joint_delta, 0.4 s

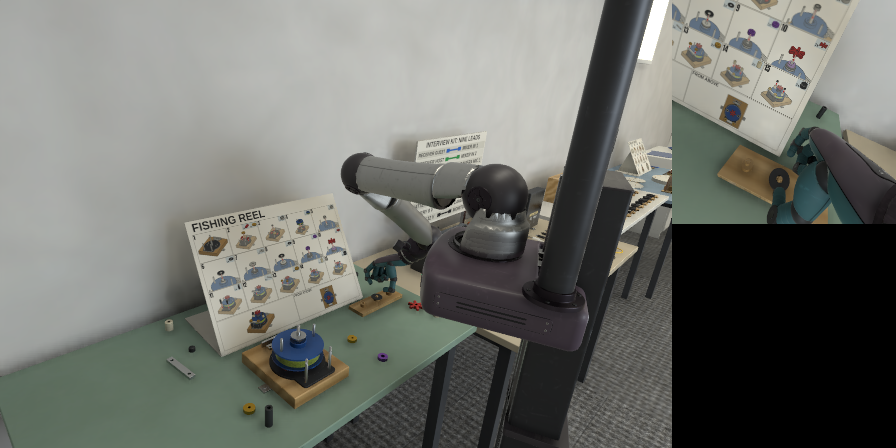R joints 24 96 -50 92 -46 -77 71, 371 -347 52, 11 28 -95, 93 -37 0, 29, tips 16 16 107, 16 77 108, 6 44 74, -10 40 66, -22 39 60. Torso joints 938. Base. Camera 17 857 732, 36 -86 -35, -91 -41 6

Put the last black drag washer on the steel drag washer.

R508510504485505507496499t501500500i500500500m500500500r500500499l500500500
